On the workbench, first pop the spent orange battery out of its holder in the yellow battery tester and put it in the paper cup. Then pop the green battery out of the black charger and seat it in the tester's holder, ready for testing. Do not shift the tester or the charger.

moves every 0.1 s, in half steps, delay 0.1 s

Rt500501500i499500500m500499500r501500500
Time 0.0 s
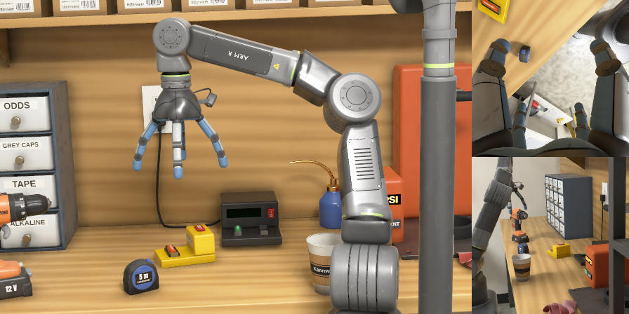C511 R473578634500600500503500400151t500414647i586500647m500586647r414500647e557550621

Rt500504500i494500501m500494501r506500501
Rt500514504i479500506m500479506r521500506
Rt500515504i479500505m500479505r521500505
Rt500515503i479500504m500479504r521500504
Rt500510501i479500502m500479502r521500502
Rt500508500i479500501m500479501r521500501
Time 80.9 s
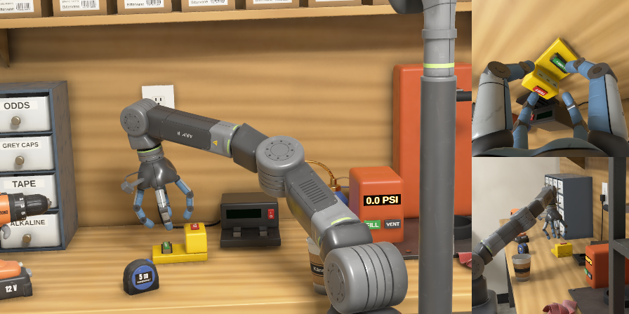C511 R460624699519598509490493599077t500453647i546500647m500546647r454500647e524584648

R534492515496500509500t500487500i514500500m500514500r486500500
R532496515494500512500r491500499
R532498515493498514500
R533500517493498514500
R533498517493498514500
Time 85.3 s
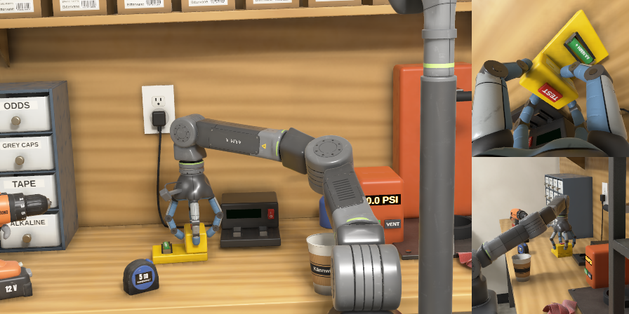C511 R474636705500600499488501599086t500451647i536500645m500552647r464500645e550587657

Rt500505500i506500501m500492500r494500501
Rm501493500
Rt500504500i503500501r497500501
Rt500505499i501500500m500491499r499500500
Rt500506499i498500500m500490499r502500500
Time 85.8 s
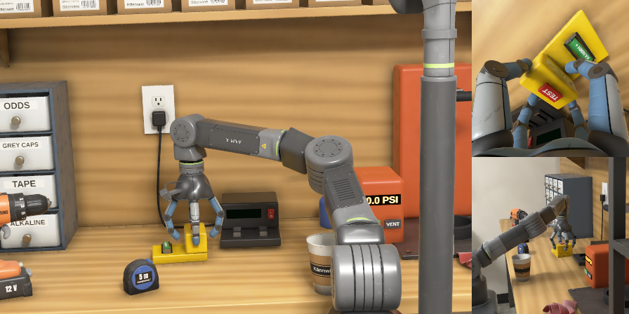C511 R474636705500600500489500599086t500451647i542500646m500553647r459500646e550587657

Rt500507499i497500499m500489499r503500499
Ri497500499m500488499r503500499
R503500495500494500500m500489499
R508500490500488500500t500506499i501500500m500490499r499500500
R513500487500480500500m500492499
R515500484500478500500t500505499i503500501r497500501
R515500484500478500500
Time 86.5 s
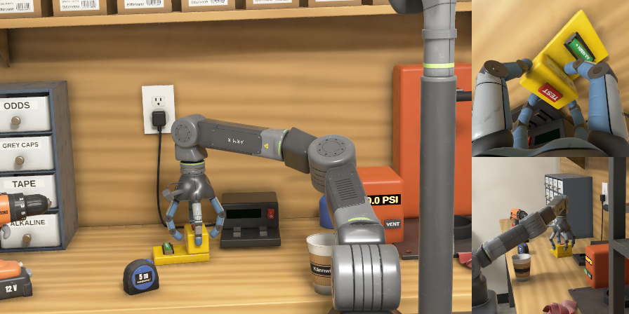C511 R475636703500600500481500598086t500451647i541500646m500553647r459500646e553586657

R513500485500480500500i501500500
R510500488500484500500t500506500i499500500m500490499r501500500
Rt500507499i497500499m500489499r503500499
Rm500488499
hold
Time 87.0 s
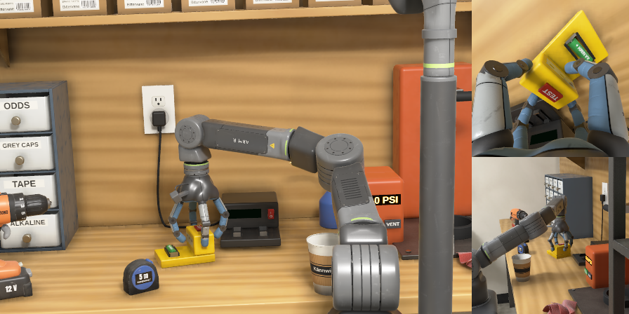C511 R477636701500600500471500596086t500451647i541500646m500553647r459500646e556586657

Rt500505499i501500500m500490499r499500500
Ri502500501m501491500r498500501
Rt500503500m500494500
Rt500501500i500499500m500498500r501500500
Rt500499500i499500499m500501500r501500499
Ri500500499m500502500r500500499
Rt500499500i502500500m500502500r498500500
Rt500498500i503500500m500503500r497500500
Rt500495500i508500501m500505500r492500501
Rt500490500i517500501m500511500r483500501
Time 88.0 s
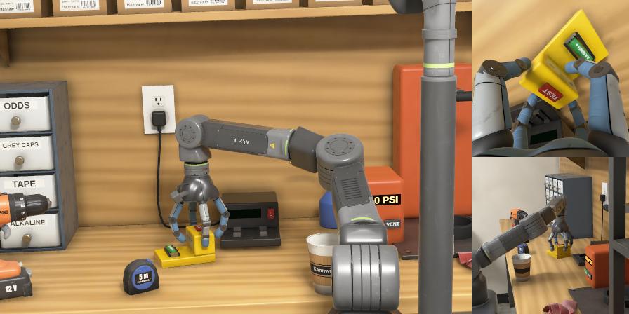C511 R477636701500600500471500596094t500447647i544500646m500557647r456500646e556586657

Rt500486500i521500501m500515500r479500501
Rt500484499i521500500m500516499r479500500
Rt500490500m500510499r486500500
Rm500503500
Rt500499500i503500500m500499500
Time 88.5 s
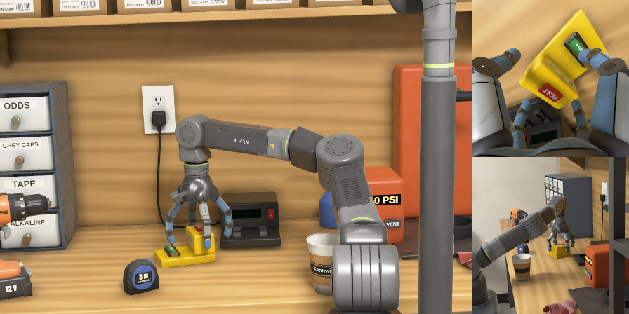C511 R477636701500600500471500596128t500430647i568500647m500574647r432500647e556586657

Rm500497500
Rr499500500
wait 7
R500498500
R500488500
R500474500
R500454500
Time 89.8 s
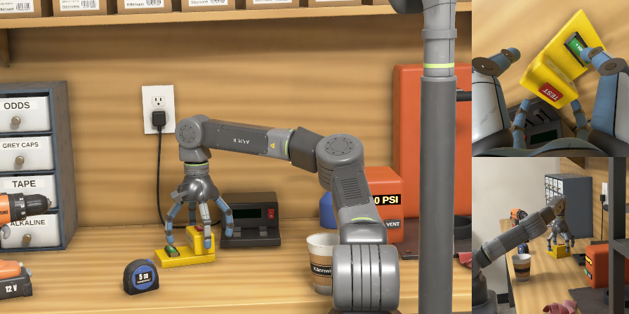C511 R477636701500600500471500596126t500430647i570500647m500571647r430500647e556586657

R500440500
R505426493e488470482
R511418485e495462479
R524412468
R537410453
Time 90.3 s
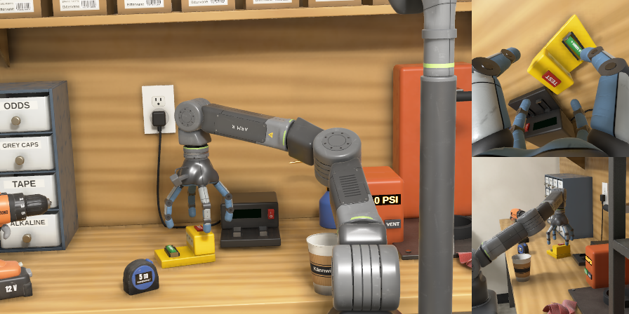C511 R478625700500600500471500596126t500430647i570500647m500571647r430500647e554582654

R543412443
R544418441
R538430448
R531444456
R520464471
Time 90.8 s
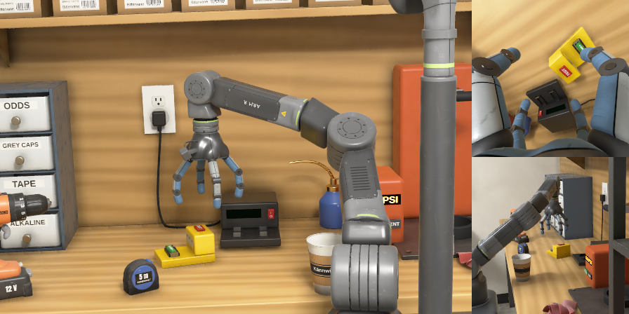C511 R485608691500600500471500596126t500430647i570500647m500571647r430500647e561573649

hold
hold
hold
hold
Rt500511500i488500500m500490500r511500500
Rt500532500i480500501m500480501r520500501
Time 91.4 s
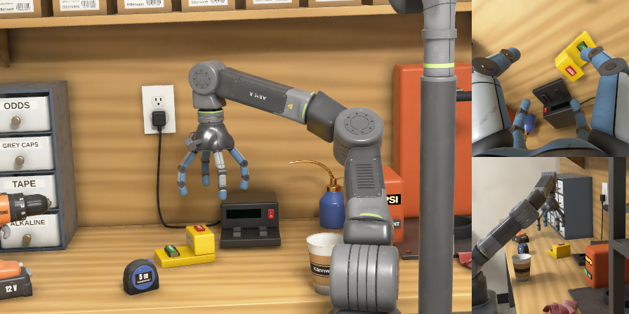C511 R487603687500600500471500596125t500430647i570500647m500571647r430500647e564571647

Rt500529501i480500501m500480501r520500501
Rt500525501i484500501m500483501r517500501
Rt500517499i485500500m500485500r516500500
Rt500512499i485500500m500485500r515500500
Ri486500499m500485499r515500499
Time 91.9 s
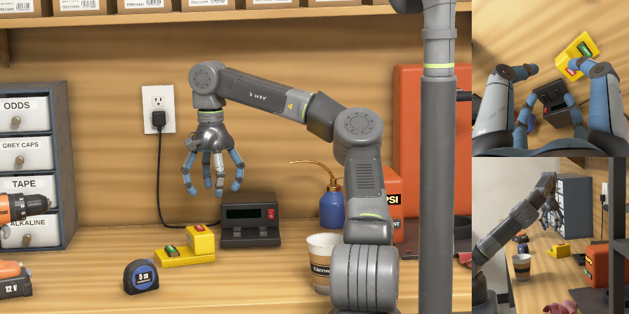C511 R487604687500600500471500596061t500468647i544500648m500544648r457500648e564571647

Ri486500499m500486499r513500499
Rm500490499
Rr505500499
hold
hold
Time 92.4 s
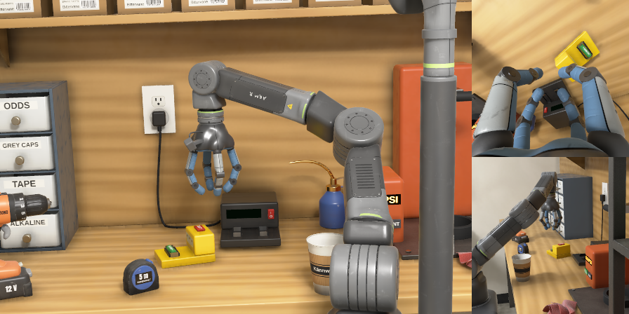C511 R487604687500600500471500596041t500472647i528500647m500529647r471500647e564571647

R517514511
R538530522
R561550535
R576562544e568520503
R587572550
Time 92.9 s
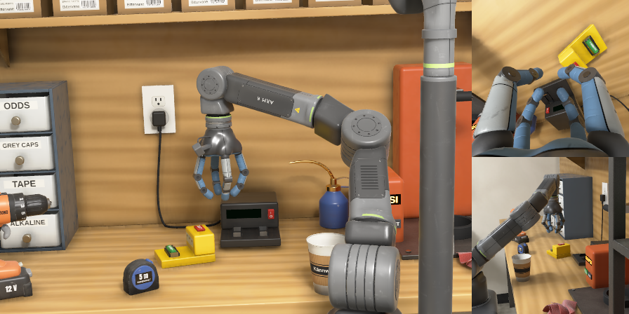C511 R493608690500600500471500596040t500472647i528500647m500528647r472500647e568572648

R590578554
R581584551
R565586545
R543586535
R524584525
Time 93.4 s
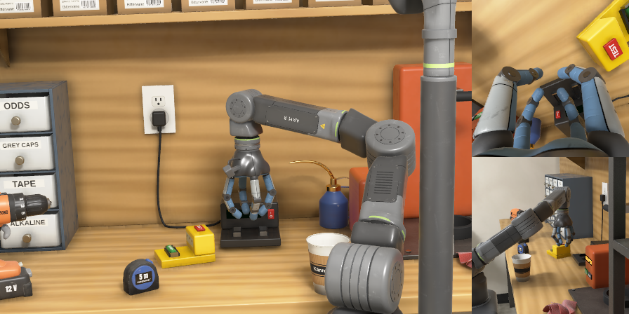C511 R509625701500600500471500596040t500472647i528500647m500528647r472500647e582580649

R510578518
R503574514
R500564510
R499554506
R500542502
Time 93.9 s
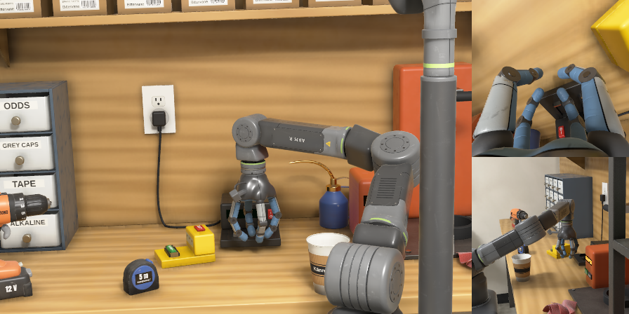C511 R510638703500600500471500596040t500472647i528500647m500528647r472500647e585584651

R500536500
hold
R500514500
hold
hold
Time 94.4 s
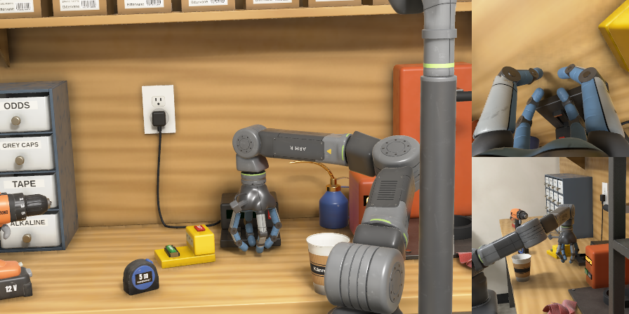C511 R510644703500600500471500596040t500472647i528500647m500528647r472500647e585587652

hold
Rm499499500
R500500502
R501500506
R500500510
R501500514m500501500
R501500514m501503500
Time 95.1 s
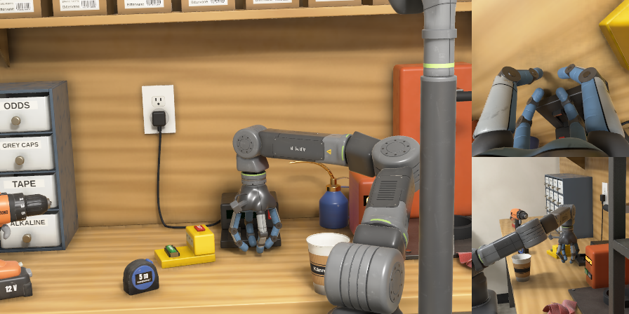C511 R510644704500600500471500596038t500472647i528500647m500526646r472500647e585587652

R501500514m501505501
R501500514m501507502
R501500514m499509502
R503500514m498509503
Rm497509503
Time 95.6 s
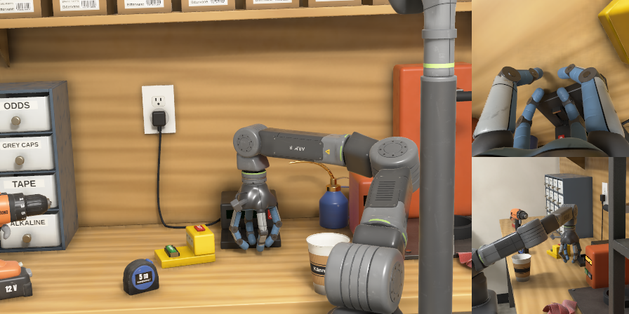C511 R511644707500600500471500596040t500472647i528500647m501528646r472500647e584588653

R501502506m496507503
Rm496505502
Rm497502501
Rm499500499
Rm501498498
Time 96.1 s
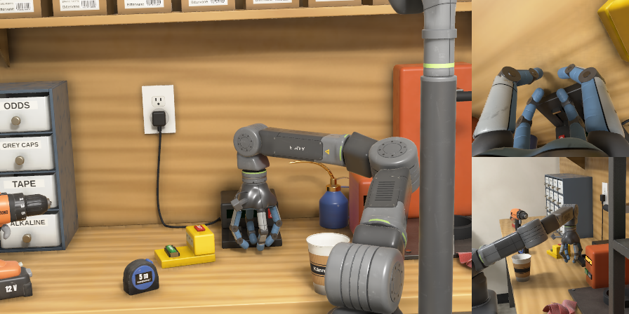C511 R511643708500600500471500596042t500472647i528500647m498529648r472500647e584588653

R500502500m503497498
R500496492m505497498e503490493
R500490482m502499500
R501478475m500500501
R500464473m498501501
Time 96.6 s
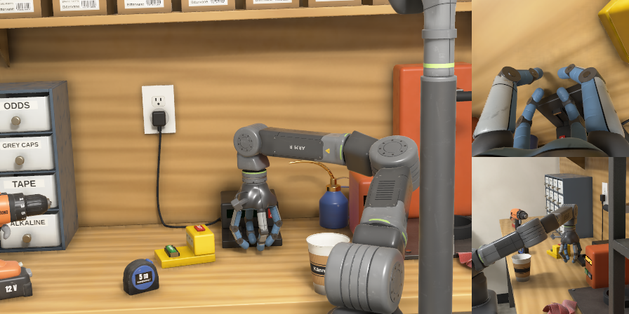C511 R511643706500600500471500596039t500472647i528500647m501527646r472500647e585586652

R500442473
R498424474
R498408472
R493398469
R483396459
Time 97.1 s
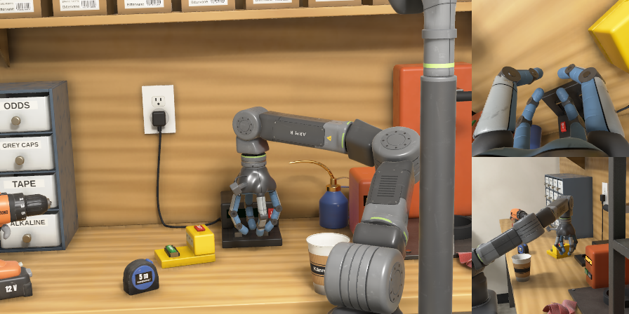C511 R511631701500600500471500596039t500472647i528500647m500527646r472500647e585582649

R472398449
R458404440
R450410433
R448418434
R451426437e463460480
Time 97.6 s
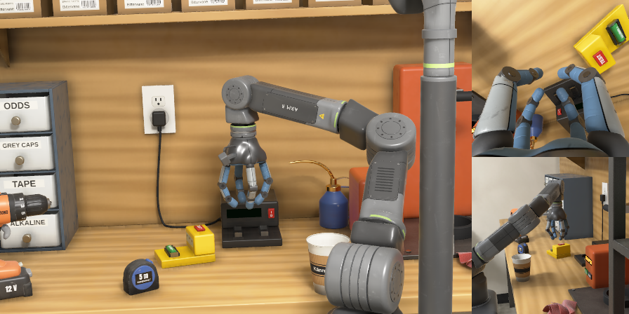C511 R503610690500600500471500596039t500472647i528500647m500527646r472500647e579573645

R458438448
R466450458
R477468472
hold
hold
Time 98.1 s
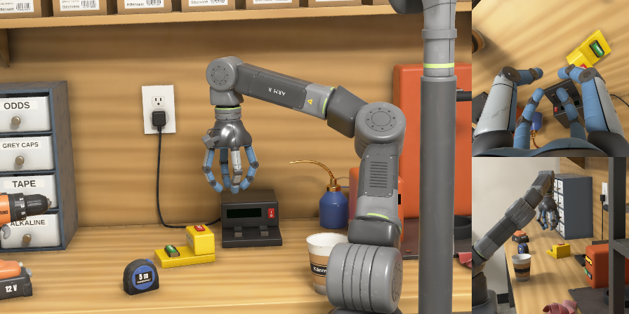C511 R497601682500600500471500596039t500472647i528500647m500527646r472500647e574568643

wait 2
Rt500497500i503500500m500503500r498500500
Rt500492500i508500500m500509500r492500500
Rt500487500i514500500m500514500r487500500
Rt500484500i517500500m500517500r483500500
Rt500482500i518500500m500518500r482500500
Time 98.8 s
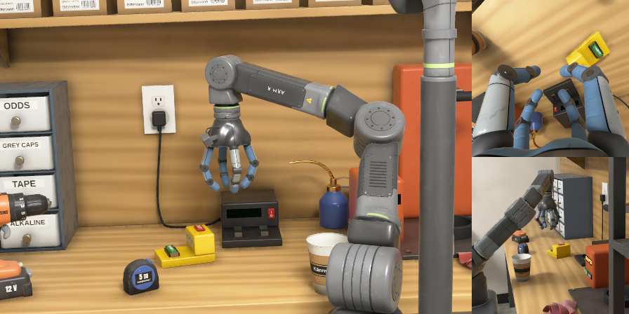C511 R497600682500600500471500596054t500465647i534500647m500534646r466500647e574568642

Rt500482500i519500500m500519500r481500500
Rt500482500i519500500m500519500r481500500
Rt500482500i519500500m500519500r481500500
Rt500484500i519500500m500519500r481500500
Rt500482500i519500500m500519500r484500500
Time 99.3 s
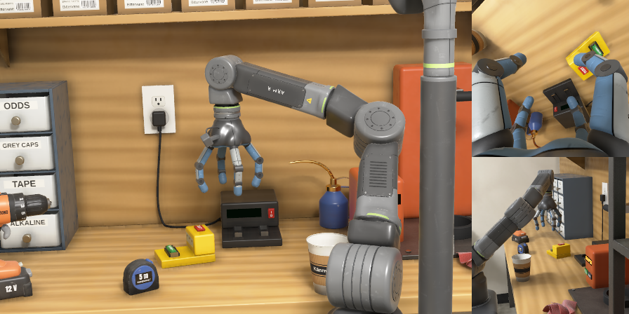C511 R497601682500600500471500596109t500437647i562500647m500562647r438500647e574568642

Rt500482499i517500499m500515500r482500499
Rt500488499i510500499
Ri506500499m500507499
Rt500500501i503500500m500504500
Rt500499500
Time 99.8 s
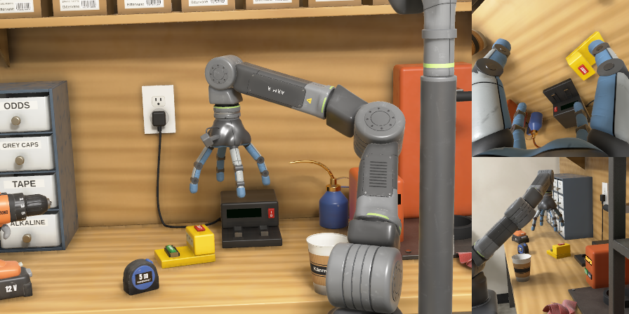C511 R497601682500600500471500596151t500414646i584500647m500583647r415500646e574568642

Rt500499500
Rt500500499
hold
hold
Rt500500501
Rt500500501
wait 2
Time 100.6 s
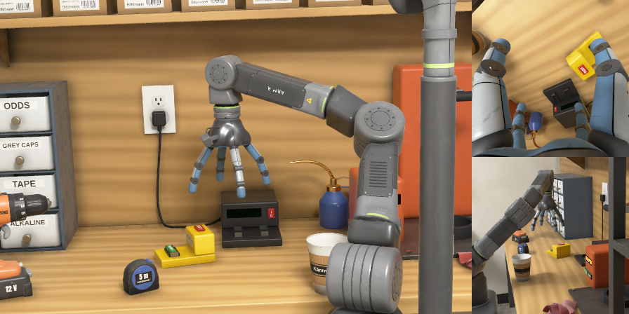C511 R497601682500600500471500596151t500414647i586500647m500586647r414500646e574568642

hold
hold
hold
hold
hold
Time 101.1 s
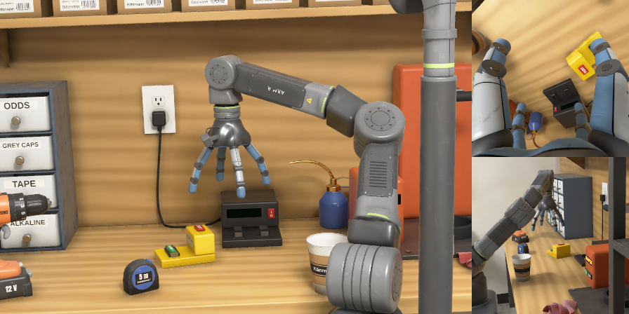C511 R497601682500600500471500596151t500414647i586500647m500586647r414500646e574568642

done
